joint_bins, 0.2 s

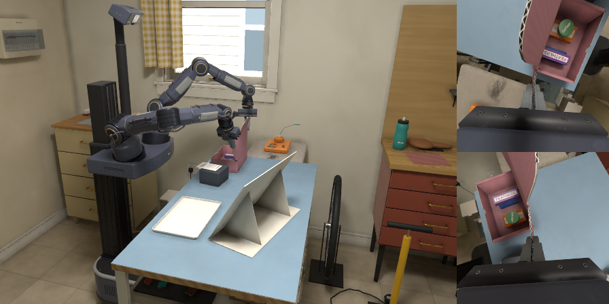R joints 13 67 63 83 -65 59 -16, 540 62 172, 12 44 -89, 97 -26 0, 2. L joints -3 41 -39 73 18 66 -109, 539 378 176, 5 -17 -98, -97 -26 0, 3. Torso joints 564. Base. Camera 1003 -1628 776, -26 90 -34, 96 28 1

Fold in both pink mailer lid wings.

115 110 108 156 100 106 226 1 111 118 112 155 136 104 175 14 128 128 128 128
